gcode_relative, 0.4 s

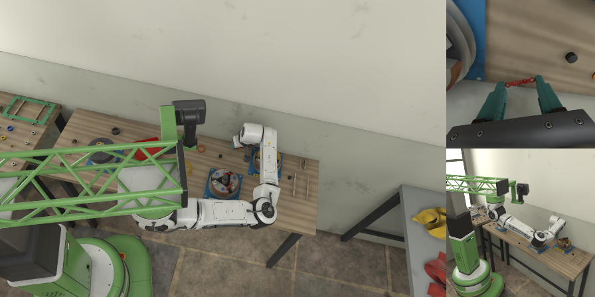R 699 409 43, -2 33 -94, -100 -9 -1, 50. Base. Camera 374 -378 1313, 16 52 -84, 98 -15 10

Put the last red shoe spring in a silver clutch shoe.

G91 G1 X-50.9 Y-62.3 Z54.1 A-8.3 B-1.3 C36.1 S45.2
